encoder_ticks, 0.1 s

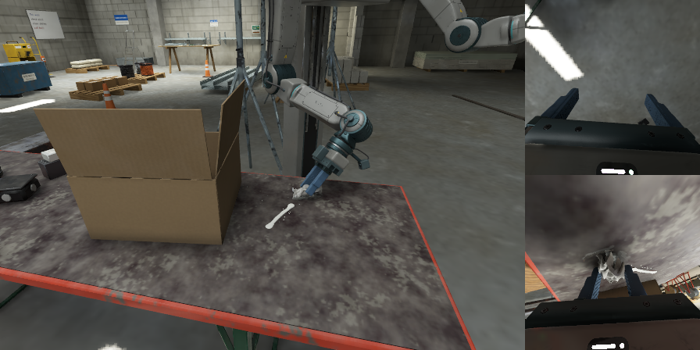R joints -9 1 89 -39 -89 122, 357 -385 23, -12 -65 -75, 89 -40 21, 38. L joints 44 0 62 0 -106 0, 724 240 259, 0 0 -100, 0 100 0, 110. Torso joints 939. Camera 841 -840 406, -75 47 -46, 54 84 -1
1948,2062,3062,1600,1032,3439,38,2550,2048,2754,2047,840,2048,110,939

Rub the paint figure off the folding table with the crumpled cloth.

1959,2066,3052,1609,1011,3461,33,2551,2048,2754,2047,840,2048,110,939
